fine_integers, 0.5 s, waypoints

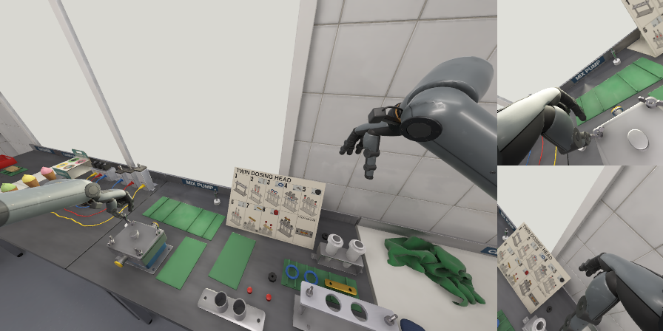R 531 -275 483, 0 0 -100, 100 0 0, 96, tips 17 -13 122, 29 106 123, 6 107 125, -18 107 121. L 580 525 192, -2 1 -100, -98 19 2, 11, tips 17 -27 124, 25 -65 125, 6 -44 74, -13 -40 66. Base. Camera 139 4 719, 83 3 -55, 4 -100 0
53066,-27530,48261,-22212,-22216,4,9600,1684,-1270,12193,2906,10596,12350,560,10700,12461,-1797,10679,12108,57956,52463,19191,19972,-24128,-300,1055,1720,-2750,12359,2516,-6510,12466,560,-4398,7359,-1309,-3992,6576,0,0,0

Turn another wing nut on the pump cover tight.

53077,-27568,48236,-22212,-22214,-2,9600,1682,-1267,12195,2905,10594,12350,560,10697,12462,-1797,10676,12109,57973,52370,19773,19971,-24127,-300,1087,1703,-2732,12360,2511,-6552,12535,560,-4400,7415,-1328,-3985,6625,2,0,-3
